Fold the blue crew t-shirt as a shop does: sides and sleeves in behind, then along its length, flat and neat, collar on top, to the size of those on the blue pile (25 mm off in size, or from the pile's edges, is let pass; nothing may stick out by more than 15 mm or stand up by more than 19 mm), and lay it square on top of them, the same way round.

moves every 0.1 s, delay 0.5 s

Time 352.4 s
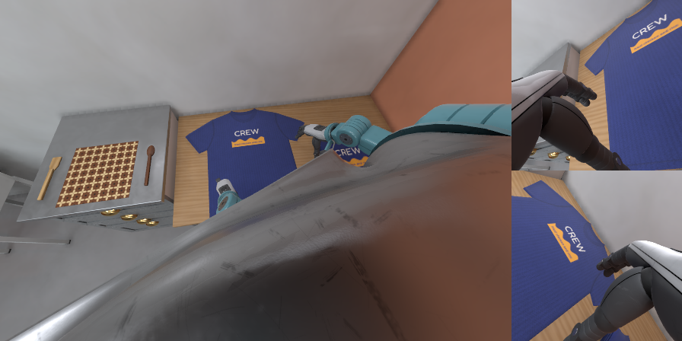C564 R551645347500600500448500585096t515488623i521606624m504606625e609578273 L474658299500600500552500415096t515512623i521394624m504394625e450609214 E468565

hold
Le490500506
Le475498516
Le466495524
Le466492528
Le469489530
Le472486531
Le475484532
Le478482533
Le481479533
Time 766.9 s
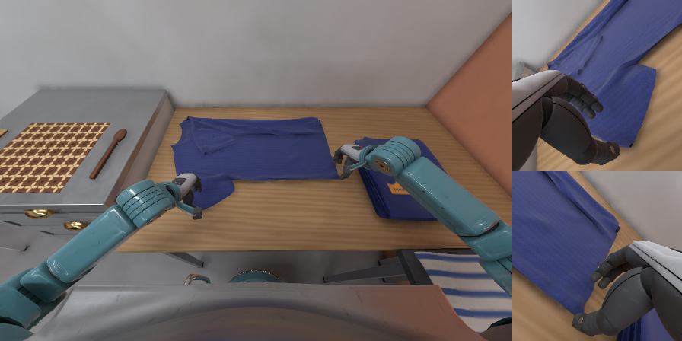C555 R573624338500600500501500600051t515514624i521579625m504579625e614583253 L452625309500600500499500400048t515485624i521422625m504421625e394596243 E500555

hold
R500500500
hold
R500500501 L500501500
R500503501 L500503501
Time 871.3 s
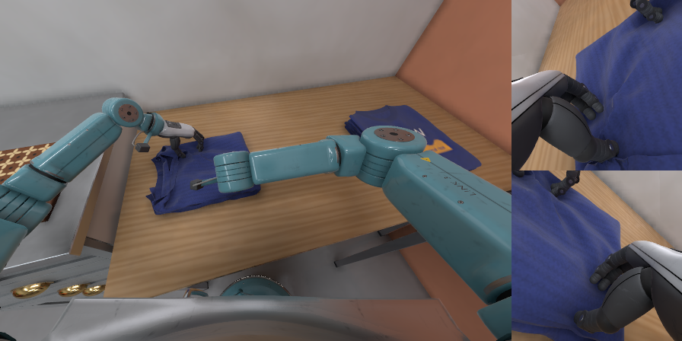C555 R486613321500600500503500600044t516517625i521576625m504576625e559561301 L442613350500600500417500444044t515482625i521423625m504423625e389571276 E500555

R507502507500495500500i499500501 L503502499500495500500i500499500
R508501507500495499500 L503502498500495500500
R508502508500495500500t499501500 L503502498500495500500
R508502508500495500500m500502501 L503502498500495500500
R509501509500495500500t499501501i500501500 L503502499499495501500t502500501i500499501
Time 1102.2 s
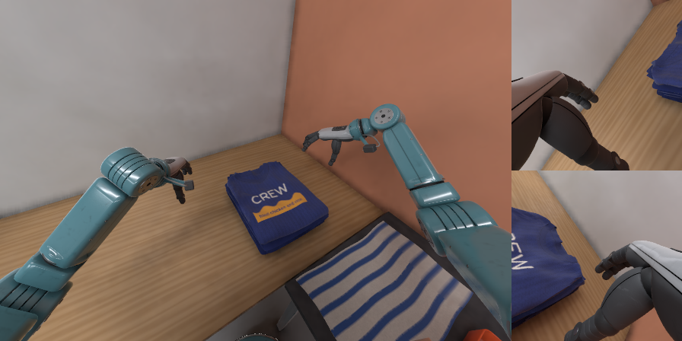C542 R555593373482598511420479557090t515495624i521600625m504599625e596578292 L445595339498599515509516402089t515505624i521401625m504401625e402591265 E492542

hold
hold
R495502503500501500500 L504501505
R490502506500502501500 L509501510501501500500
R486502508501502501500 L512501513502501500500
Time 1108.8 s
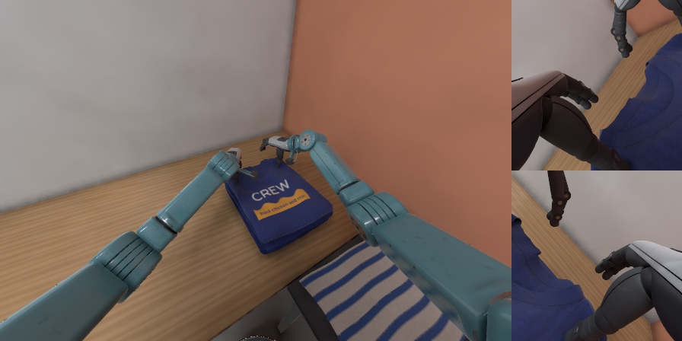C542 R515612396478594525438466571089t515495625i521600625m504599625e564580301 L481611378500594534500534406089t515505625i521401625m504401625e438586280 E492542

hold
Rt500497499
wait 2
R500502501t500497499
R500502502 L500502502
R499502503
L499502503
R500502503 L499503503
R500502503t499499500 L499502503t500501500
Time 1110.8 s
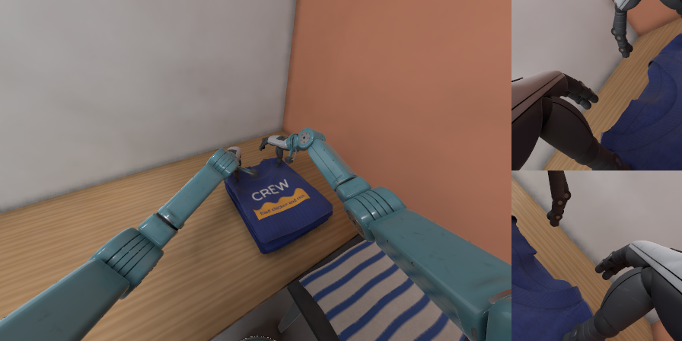C542 R514612398478594524438467571094t516490624i521600625m504599625e561577303 L481612380500594533500533406094t515510624i521401625m504401625e439585282 E492542

hold
Rt499505501 Lt499496501
hold
hold
Rt499505501
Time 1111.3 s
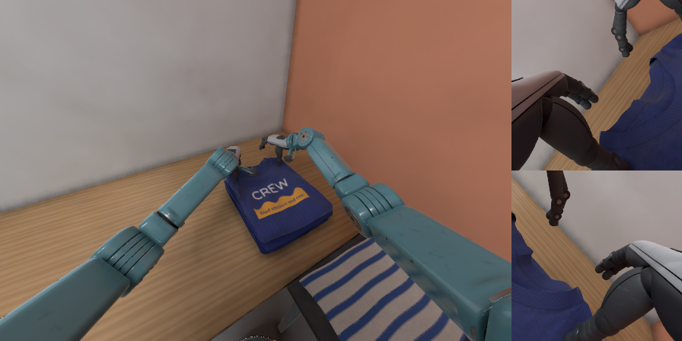C542 R514612399478594524438467571091t514493624i521600625m504599625e560576303 L480612381500594533500533406090t515506624i521401625m504401625e439584282 E492542

hold
hold
Rt500505501
Lt500498500
hold
Lt500499500
hold
hold
hold
Rt501504500
hold
Lt500499501
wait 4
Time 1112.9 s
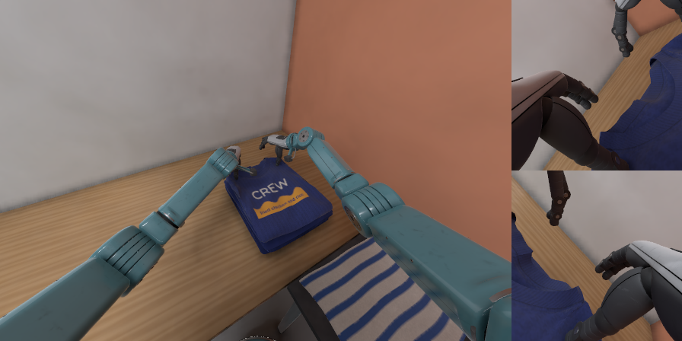C542 R514612399478594525438467571089t515495624i521600625m504599625e560576303 L480612381500594534500534406089t515505624i521401625m504401625e439584282 E492542

Rt501503501 Lt500500499
hold
Rt501502501
hold
hold
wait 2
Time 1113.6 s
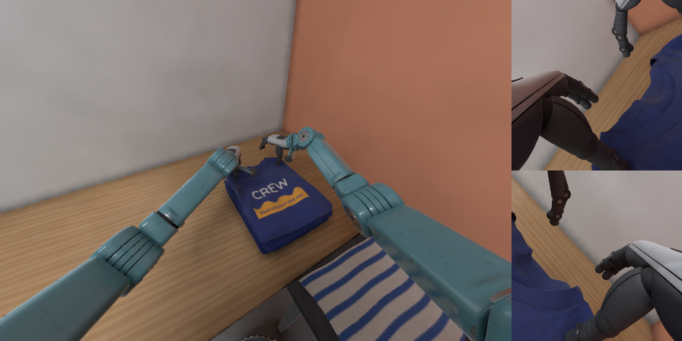C542 R514612399478594525438467571089t515495624i521600625m504599625e560576303 L480612381500594534500534406089t515505625i521401625m504401625e439584282 E492542

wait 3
Rt500501501
hold
hold
Rt501501500
hold
Rt501500499 Lt500499501
R499502501 L499502502
R498502502
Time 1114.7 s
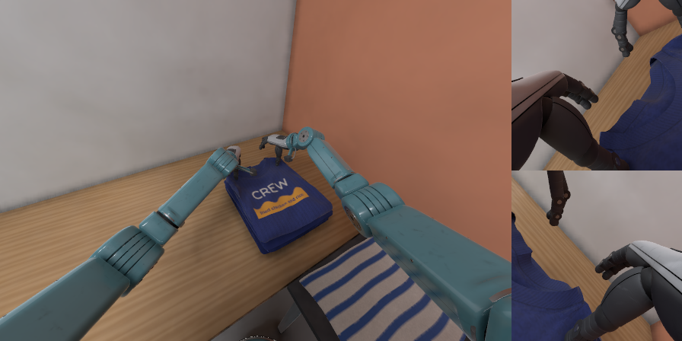C542 R514612399478594525438467571089t515495625i521600625m504599625e560576303 L480612381500594534500534406090t515506624i521401625m504401625e439584282 E492542

L499502502
R498501502 L498503502
hold
R498502502 L498502502
Rt500503501
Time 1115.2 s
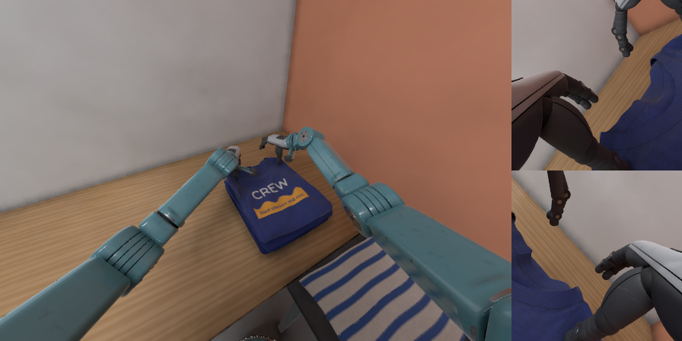C542 R514612399478594525438467571090t515494624i521600625m504599625e560575304 L480612382500594534500534406090t515506625i521401625m504401625e439584282 E492542

Lt499498500
hold
Rt500505501 L499503501t499497500
hold
hold
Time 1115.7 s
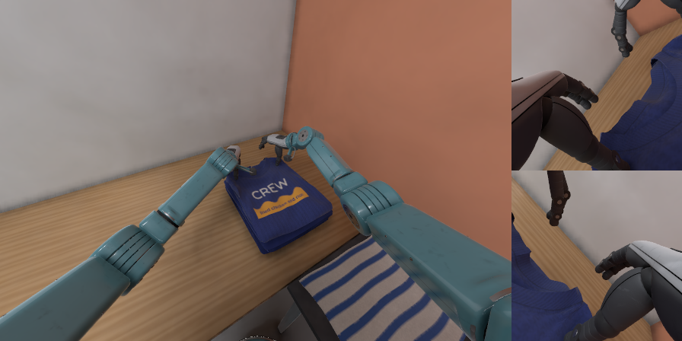C542 R513612400478594525438467571092t515492624i521600625m504599625e559574304 L480612382500594533500533406091t516507625i521401625m504401625e439583282 E492542

Rt500505501 Lt498496501
hold
R500500501 L499500502
R500495501t500504501 L498495502t499496501
R500490501 L498490501e492495503
R500486500 L498486499e489492505
R501485499t500499500 L498484498t500501500
R503484499t500497499 L497484496t500502499
R506485499 L495484495t501502499
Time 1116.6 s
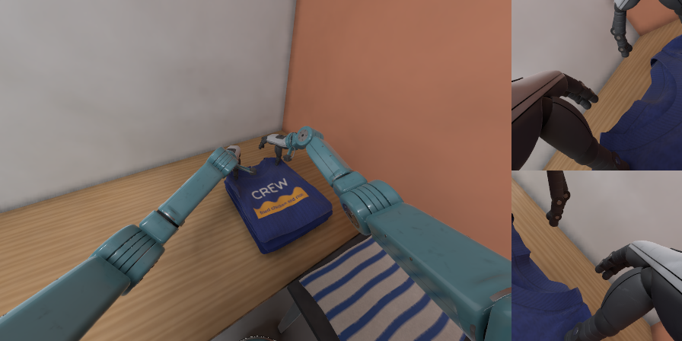C542 R514611400478594525438467571089t515495624i521600625m504599625e559574304 L480611382500594533500533406090t515505625i521401625m504401625e439583283 E492542

R508484498 L493484493
R509484497 L491485491
R511486496t500499500 L490487489t500501500
R514488495500499500500 L488489488499500500500
R517491494499497499500 L486491486498499500500
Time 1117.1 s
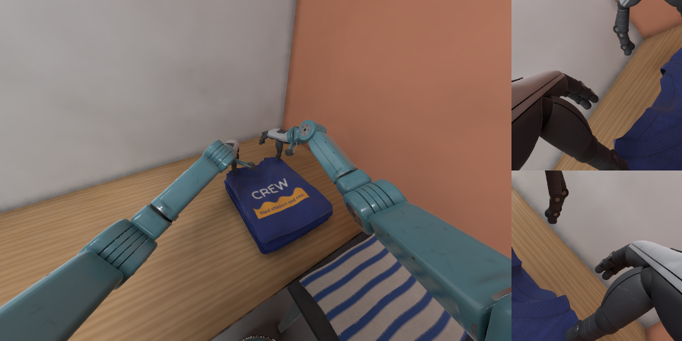C542 R514604400477594525438466571088t515496625i521600625m504599625e562574304 L478604381500594534500534406088t514504625i521401625m504401625e434581284 E492542

R519493494498496498500 L485494484497498500500
R520494494498495498500 L484496483496498500500
R521496493498495498500 L483497483496498500500
R522497493498496498500 L483497482496498500500
R521497493499496498500 L484498482496499500500e483502493
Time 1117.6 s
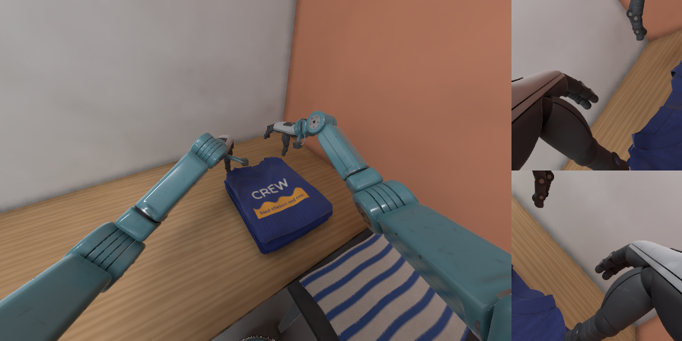C542 R521597398477594525437466570090t515494624i521600625m504599625e568574303 L473597375500594533500533406090t515506624i521401625m504401625e428582282 E492542

R521498493499496498500 L484498483497499500500e483501494
R520498493498496499500 L484498484497498500500
R520498494498496499500 L484499485497498500500
R519497495498496498500 L485498485497499500500
R517498494498497498500 L486499486497499500500
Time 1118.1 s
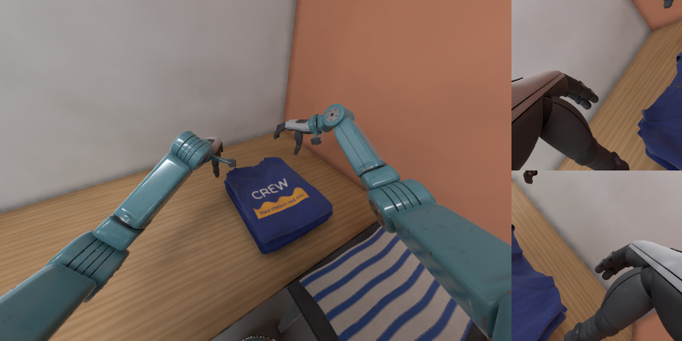C542 R532594394479596520430471566090t515494624i521600625m504599625e575572303 L464595366499596527503527404090t515506624i521401625m504401625e420584278 E492542

R516498495499497498500 L488498487497499500500
R515499495499497499500 L489499488497499500500
R514498496499497499500 L489499489497499500500
R512498496499498499500 L490499490498499500500
R510498497499499499500 L492499492499499500500
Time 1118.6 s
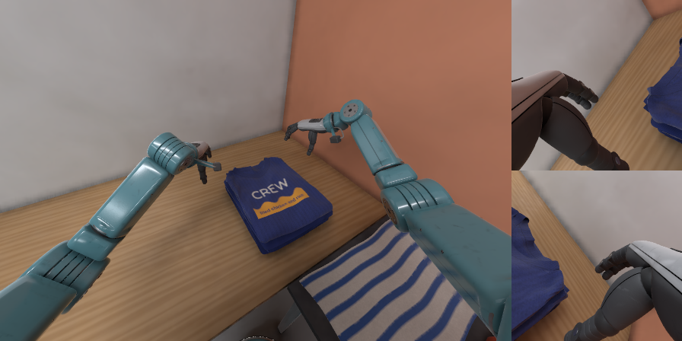C542 R542593390481597516425475561090t515494624i521600625m504599625e580570302 L456593357499597523505523403090t515506624i521401625m504401625e412586274 E492542

R506500498 L496499495
hold
hold
hold
L506501506
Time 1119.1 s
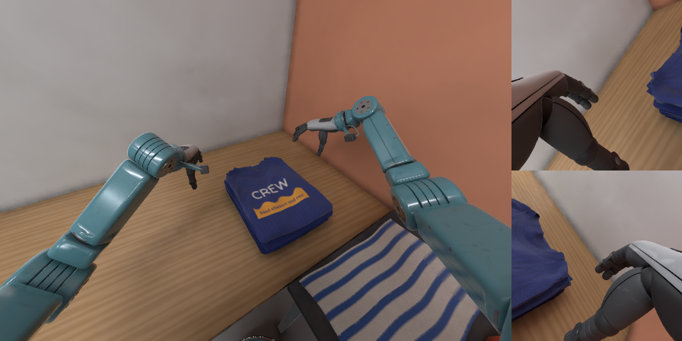C542 R549592388482597514422478558090t515494624i521600625m504599625e584569302 L450593351499598519507519402090t515506624i521401625m504401625e408586272 E492542

L512501511501501500500
L516501514502501500500
L518500515502501500500
L519501516502502500500
L521501517503502500500
